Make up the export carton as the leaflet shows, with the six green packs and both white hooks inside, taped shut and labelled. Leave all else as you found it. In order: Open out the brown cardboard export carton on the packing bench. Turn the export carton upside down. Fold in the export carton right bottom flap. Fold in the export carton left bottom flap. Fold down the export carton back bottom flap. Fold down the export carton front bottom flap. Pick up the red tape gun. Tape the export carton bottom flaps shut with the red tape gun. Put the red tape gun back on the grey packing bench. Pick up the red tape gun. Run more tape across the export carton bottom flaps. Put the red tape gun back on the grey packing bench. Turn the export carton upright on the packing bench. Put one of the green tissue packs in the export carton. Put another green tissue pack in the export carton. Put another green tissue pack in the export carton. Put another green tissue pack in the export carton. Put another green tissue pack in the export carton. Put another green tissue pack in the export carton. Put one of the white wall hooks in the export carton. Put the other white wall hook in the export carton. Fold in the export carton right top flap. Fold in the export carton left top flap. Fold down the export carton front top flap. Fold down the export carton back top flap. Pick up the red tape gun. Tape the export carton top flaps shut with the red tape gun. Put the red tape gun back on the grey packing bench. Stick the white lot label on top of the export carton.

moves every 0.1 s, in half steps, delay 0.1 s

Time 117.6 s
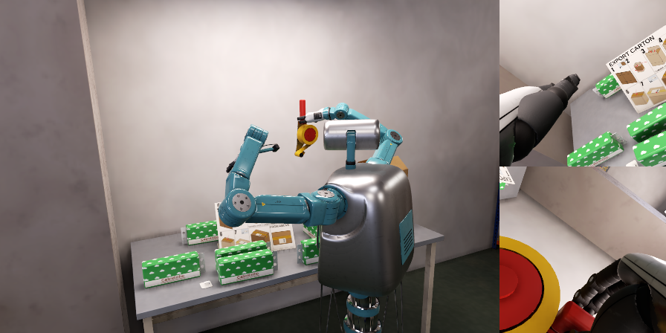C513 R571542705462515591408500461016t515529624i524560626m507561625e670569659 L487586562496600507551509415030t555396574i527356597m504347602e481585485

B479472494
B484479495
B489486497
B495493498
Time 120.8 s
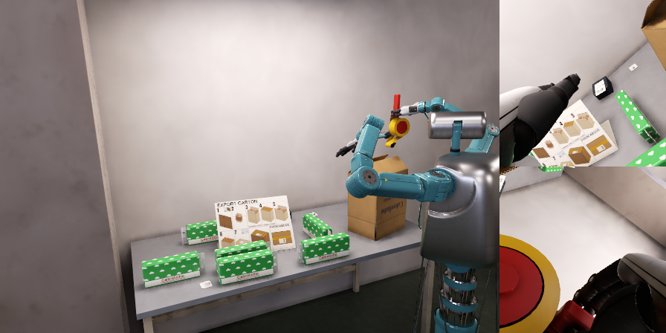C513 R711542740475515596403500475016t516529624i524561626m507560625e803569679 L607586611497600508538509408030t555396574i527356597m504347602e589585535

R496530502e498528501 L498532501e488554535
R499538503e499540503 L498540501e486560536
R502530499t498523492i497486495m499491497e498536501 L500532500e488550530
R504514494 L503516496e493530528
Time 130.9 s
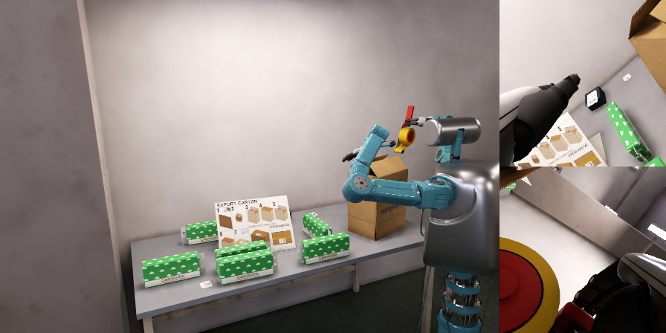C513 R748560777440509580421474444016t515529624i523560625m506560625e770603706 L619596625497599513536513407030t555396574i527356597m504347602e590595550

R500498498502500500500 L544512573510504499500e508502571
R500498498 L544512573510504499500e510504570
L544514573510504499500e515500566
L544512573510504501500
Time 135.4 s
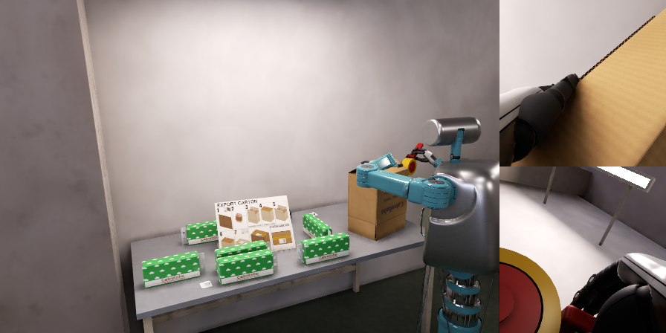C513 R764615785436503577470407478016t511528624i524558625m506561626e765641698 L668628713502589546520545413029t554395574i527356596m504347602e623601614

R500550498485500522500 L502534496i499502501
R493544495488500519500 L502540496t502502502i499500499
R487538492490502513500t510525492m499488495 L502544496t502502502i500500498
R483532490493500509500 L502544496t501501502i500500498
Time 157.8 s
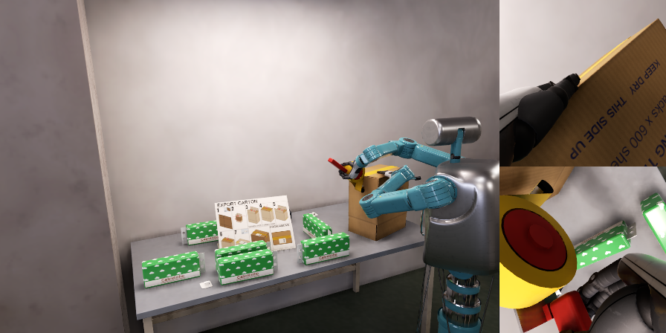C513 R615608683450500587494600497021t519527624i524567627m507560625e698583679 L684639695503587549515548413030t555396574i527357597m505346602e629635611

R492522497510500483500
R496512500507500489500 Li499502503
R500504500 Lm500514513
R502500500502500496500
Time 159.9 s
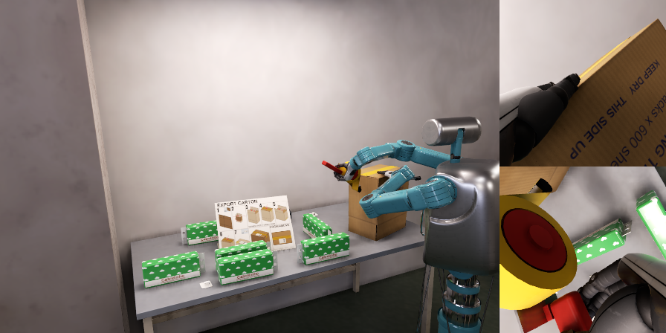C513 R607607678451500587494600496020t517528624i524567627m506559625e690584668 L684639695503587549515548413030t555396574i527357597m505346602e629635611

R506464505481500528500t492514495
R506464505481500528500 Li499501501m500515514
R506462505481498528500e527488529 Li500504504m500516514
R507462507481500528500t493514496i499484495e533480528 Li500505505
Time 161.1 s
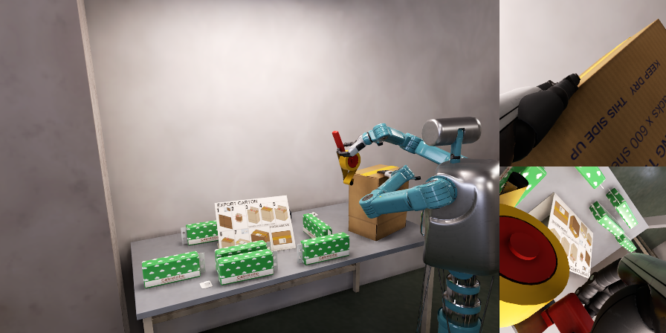C513 R615578682448507585436563456019t513528624i525565626m506559625e709578687 L684639695503587549515548413029t555396574i527358596m505347602e629635611

R526440519481500528500e528510523 Li500496495m500516515
R530442522481500528500 Li500499500
R535446526480500530500 Li500499501
R541448529480500530500 Lm499516516
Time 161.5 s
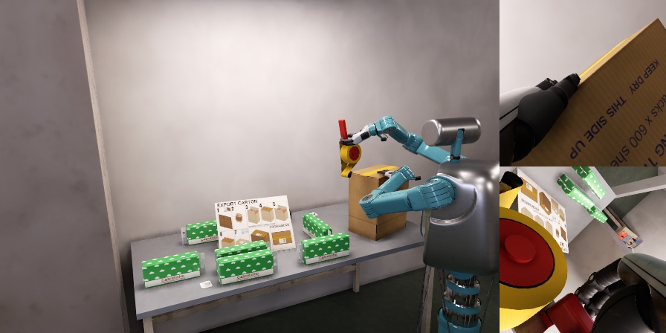C513 R621566687446508584424540448019t513528624i525564626m506559625e715580693 L684639695503587548515547413031t555396574i527355593m505346601e629635612

R545450531480500530500t499515496i497486496 L500516502i500502504
R545454531481500528500 Li500502503
R541458529483500526500t501516496 Lm500517516
R531468524488500521500
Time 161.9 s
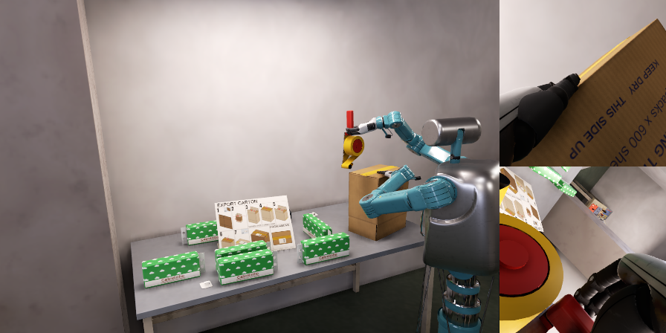C513 R630556693444509583419514444018t512527624i524562626m506559625e724583699 L684639695503587548515547413030t555396574i527356596m504346601e629635612

R520478516490500513500
R509488507495500506500 Lm500517515
R504496502
R502500502500500502500t503516496i498489496 Lm500516514
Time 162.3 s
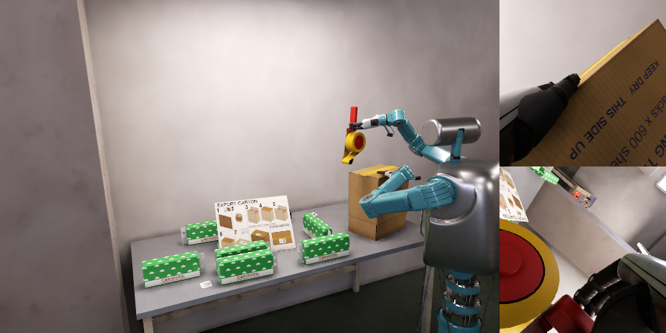C513 R634551695444509582418504443018t512527624i524561626m506559625e729585701 L684639695503587549515548413030t555396574i527356596m504346602e629635612

Lm500517515
Li500501501
hold
hold
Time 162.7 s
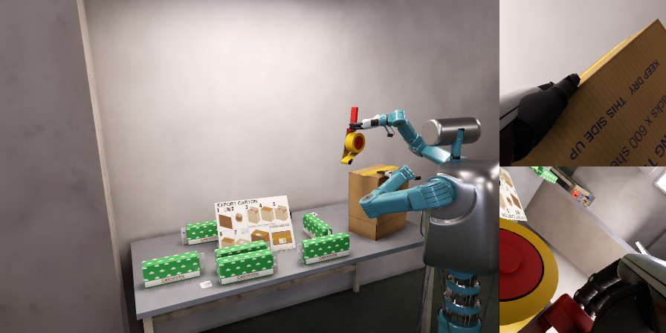C513 R634552696443508582418503443018t514527624i524561626m506559625e729586701 L684639695503587548515547413030t555396574i527356597m504346601e629635612

R500498500
hold
R500498500
Rm500496499
Lm500517516
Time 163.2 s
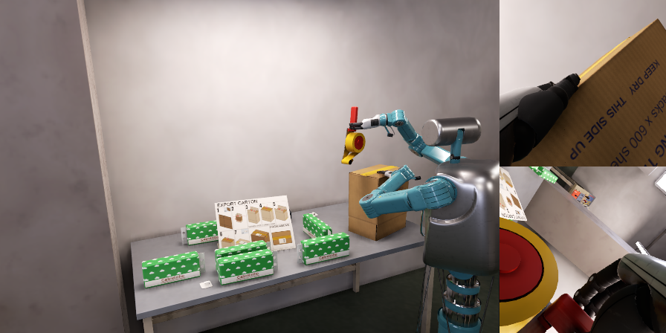C513 R634551695443508582418503443018t514527624i524561626m506559625e729586701 L684639695503587548515547413030t555396574i527356597m504346601e629635612

hold
R506500505500500498500t503523493i497486495m500493497
R515500512503500494500t503526491i497484494m500491496
R532502522507500489500t503527491i497482494m500490496 Li500501502
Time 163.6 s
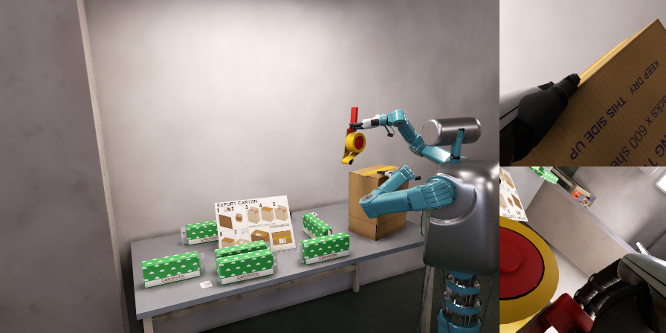C513 R635552696444509582418504443017t514528624i524561626m507559625e729585701 L684639695503587548515547413030t555396574i527356596m504346602e629635612

R550504534514500481500i497482493
R561508543517500476500
R563514546517500472500t502527490 Li499503503
R559522543520500470500 Li499504504m501518516
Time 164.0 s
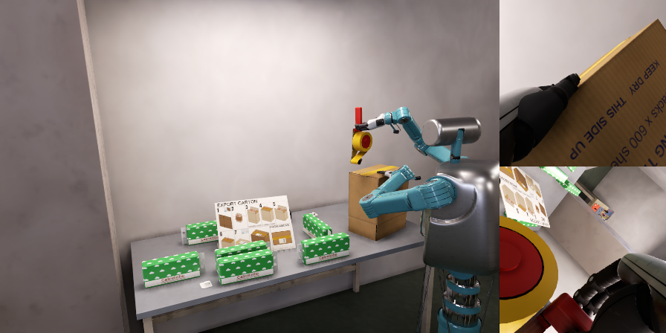C513 R645553703445508583420521444017t515528625i525561626m508558625e738585704 L684639695503587549515548413030t555396574i527356597m504346602e629635612

R552528538520502470500 Li500502502
R542534535520502470500 Li500500499
R537538530517500472500
R531540526515500478500
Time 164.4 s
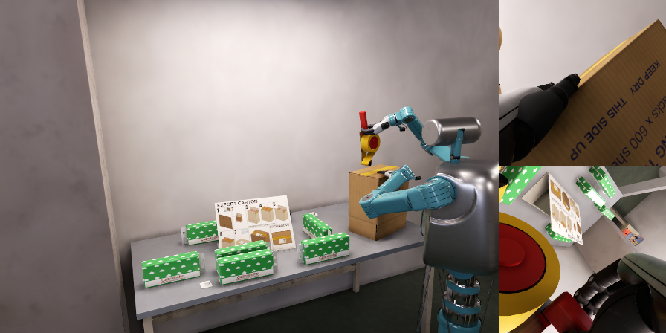C513 R656559711447507584427546450017t516528624i525562626m508559625e748585705 L684639695503587549515548413029t555396574i527357597m505347602e629635612

R522540519510502485500 Li500501501m500517515
R513540512505500491500e522510503 Li500500501
R506540505500500496500
R502538502496500504500
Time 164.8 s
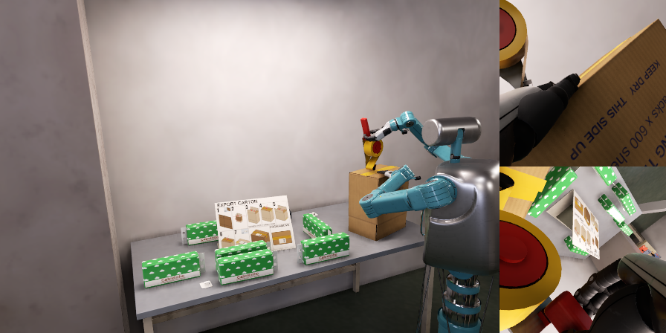C513 R660568714447507585432556453017t517528624i525562626m508558625e754588706 L684639695503587549515548413030t555396574i527356597m505347602e629635612

R500532502493500511500
R500524502488500517500 Li500499499
R498524502484500518500 Li500501500
R498518504484500518500 Li500501500
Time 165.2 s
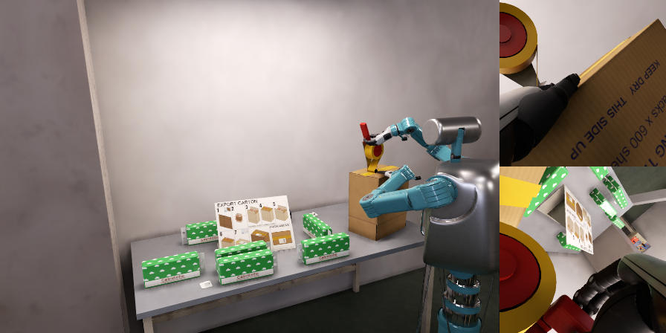C513 R660574714446507584427545449016t511528624i524559625m508560626e758594707 L684639695503587548515547413030t555396574i527356596m505347602e629635611

R498512502488500515500t509527491m498488495 Li500500499
R500508502493500509500 Li500500501
Li500500501
R500502502498500502500t514527491i497487495m498486494
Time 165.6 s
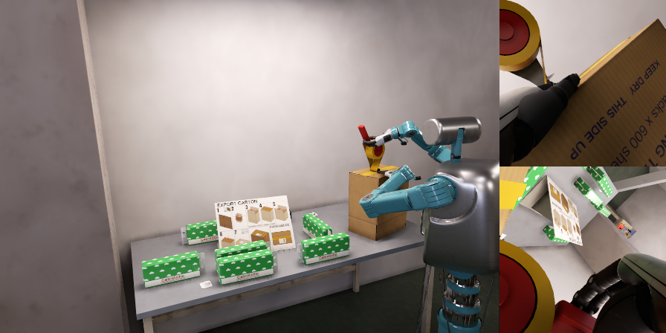C513 R660576714446508584423534447015t508529624i524558625m507561626e760598708 L684639695503587548515548413030t555396574i527356596m505347602e629635611

hold
Li500499499
R496502500t516527490m499486493
R491504495500500500500 Li500501500
R479504490 Li500500499
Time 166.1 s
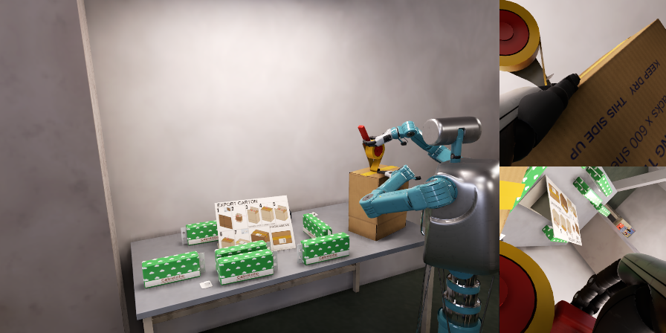C513 R660576714446508584423534447015t508529624i524557625m508561626e760598708 L684639695503587548515548413030t555396574i527355596m505347602e629635611

R466504482500500498500t516527490 Li500501500
R457502473500500498500 Lm500517515
R451502470502502498500t517527490i497486494m497485493
R451504470
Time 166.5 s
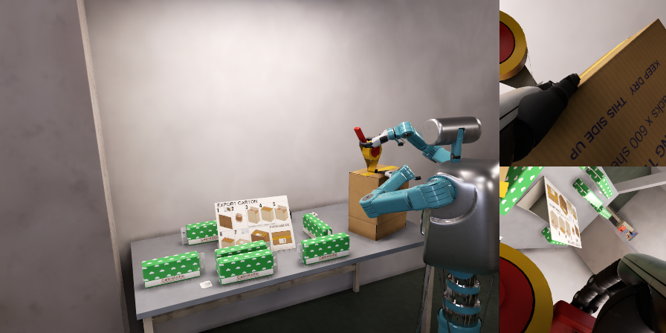C513 R652576709446508584423537447015t509529624i524557625m508561626e752596708 L684639695503587549515548413030t555396574i527357596m505347602e629635611

R453508470502500498500t518528490
R459508475502500496500
R462510478503500494500
R466510478502500496500
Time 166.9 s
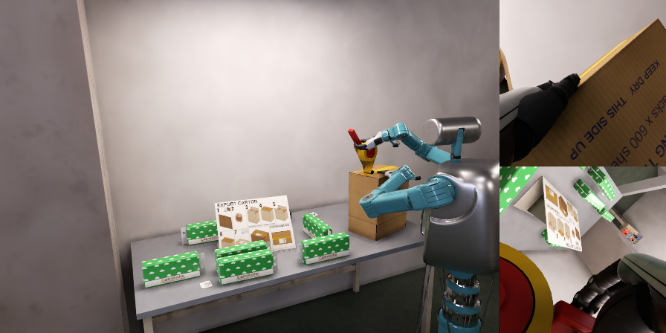C513 R643578703447508584424541449015t510529624i523557625m507561626e741594706 L684639695503587548515547413030t555396574i527357596m505347602e629635611

R468510480502500496500
R472510483502498496500 Lm499517516
R476510485502500496500
R479508488502500498500
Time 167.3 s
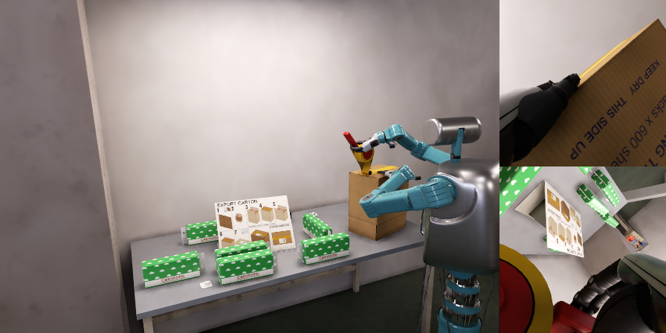C513 R636580698447507585426546450015t510528624i523557625m507561626e733592704 L684639695503587548515547413030t555396574i527357596m504346602e629635611

R479506490500500498500t518529489i497487495m498484492 Li500501502
R483508492500500498500 Li500500501
R489506495e494494497 Li500501501m500517515
R494504499 Li500500501
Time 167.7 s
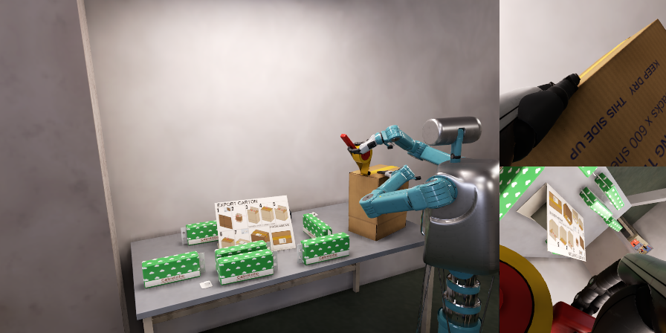C513 R632581695448507585428549451015t510528624i522557625m508561626e728591702 L684639695503587549515548413030t555396574i527356597m504346602e629635611

hold
Lm500518515
Li500501500
Li500500499m500517515
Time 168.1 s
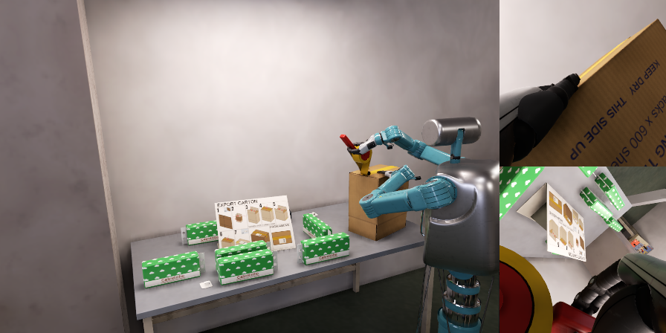C513 R632581695448507585428549451015t510528624i522557625m508561626e727590702 L684639695503587549515548413030t555396574i527356597m504347602e629635612

Ri499488495m497483491e506494501 Li500499499m500518516
Re518470500 Li500500501m500517516
R500500500e527450495 Li500501501m500518516
Re531442492 Li500500499m500518516
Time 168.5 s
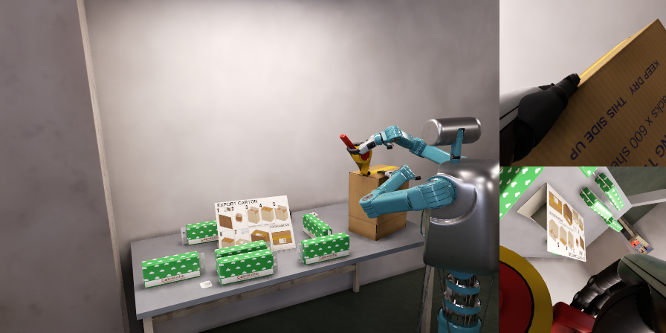C513 R632581695448507585428549451016t511528624i524557625m505561626e729587702 L684639695503587548515547413030t555396574i527356596m504347602e629635612

Ri497488495m501484492e530442487 Li500500499
Re528446485
R500502504e526446481
R500502504498500500500i498488495m498483491e523448478 Lm500517516
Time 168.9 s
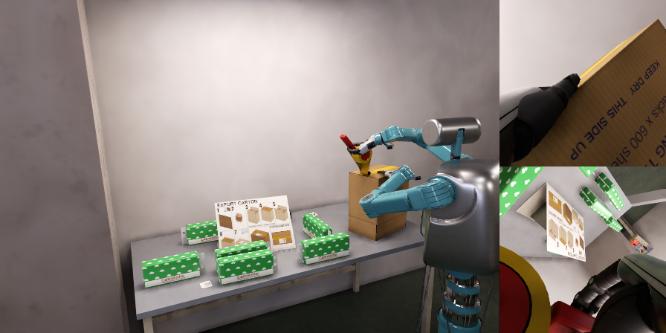C513 R632581695448507585427549451016t512528624i523557625m508561626e735575699 L684639695503587549515548413029t555396574i527357598m504347602e629635612

Re514468485
Li500499498
R500502502 Li500499497
Li500499497m500517515
Li500499497m500516515
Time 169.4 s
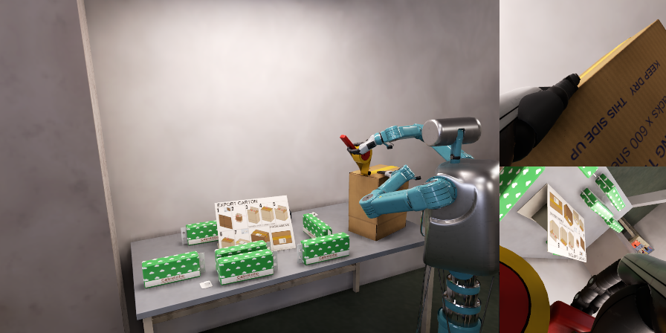C513 R632581695448507585428549451016t512528624i523557625m508561626e738567696 L684639695503587549515548413029t555396574i527357598m504347602e629635612

Li500499496
R498502502i498489495m497482490 Li500498495m500516514
R494504501
R488508497502500498500 Li500500501
R483512494505498494500i498489496m500483492 Li500502504
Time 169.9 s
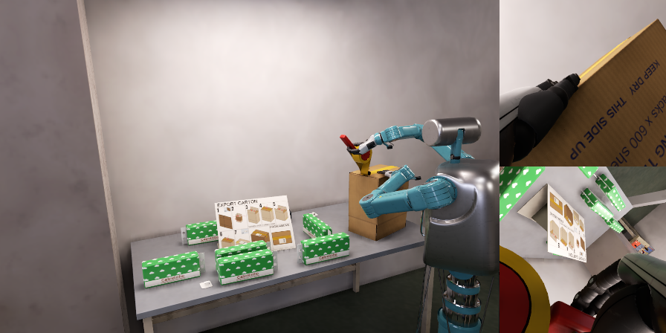C513 R632581695448507585428549451016t512527624i523557625m505561626e737567696 L684639695503587549515548413030t555396574i527356594m504346602e629635612

R479514492507498489500
R479516492510500485500 Li500501501m500517515
R479518490512500481500m499482491
R479520490515500478500
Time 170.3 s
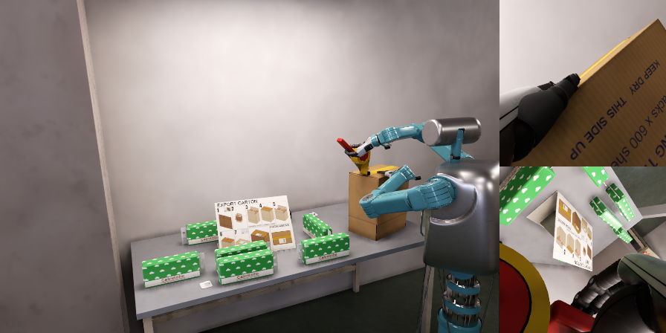C513 R628584693448507585433559455016t513527624i523557625m507561626e731566693 L684639695503587549515548413030t555396574i527357597m504347602e629635612

R481522492515500476500e463484472 Li500501502
R483524492517500474500m496482490e463486472
R485524492517500474500e463490472 Li500500501
R485522492515500478500t512530489m498483491e465494474
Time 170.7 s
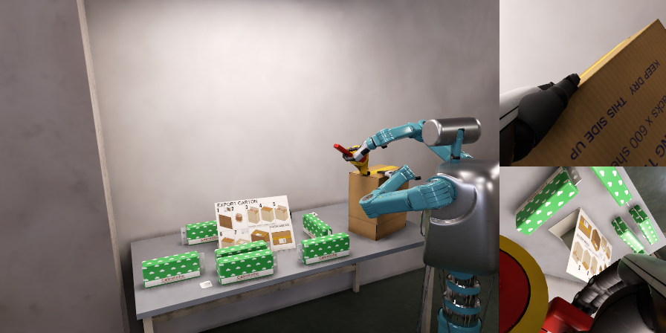C513 R623589691449505586446576464016t516527625i523558625m507560626e723562687 L684639695503587548515548413030t555396574i527357597m504347602e629635612

R489516493510500485500m502486493 Li500499499
R492510497505500491500
R498506502502500496500 Li500499499
Rt508529489m499485492 Li500499499
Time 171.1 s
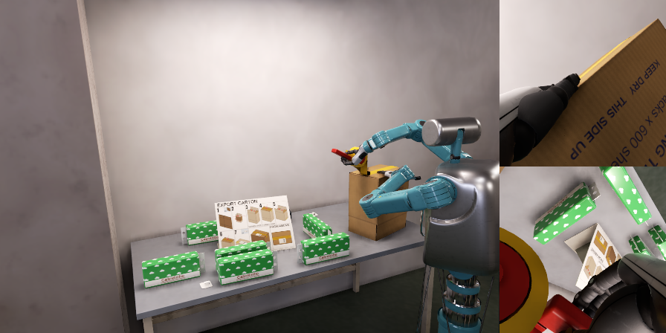C513 R621592689450505586458586471016t519527625i523558625m506559625e717562682 L684639695503587548515547413030t555396574i527356596m505347602e629635612

hold
hold
R506494505495500507500
R511484509493500511500t507529490m500486493
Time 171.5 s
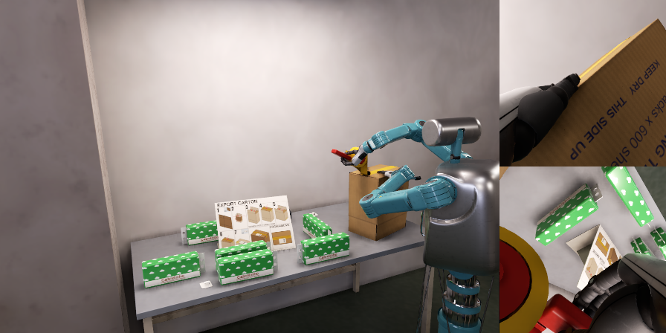C513 R621592689450504586458586471016t519527625i523558625m505559625e717562682 L684639695503587548515547413030t555396574i527355595m504347602e629635612

R520472518488500519500 Lm499517516
R529462526483500524500t506528490i499489496
R535456528481500526500
R539456529481500528500
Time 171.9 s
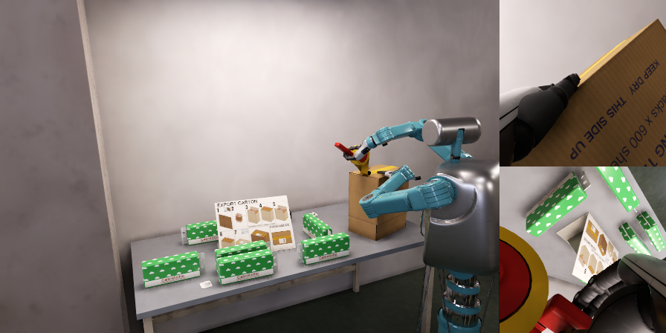C513 R626586693449506586447577464016t519527625i524558625m506559625e724562687 L684639695503587548515547413031t555396574i527355595m504346602e629635612

R541458531480500530500 Lm500517516
R544462533480500530500t504528490e571514530
R546466536480500530500e573518529
R548470536481500528500e571524526 Lm500517515
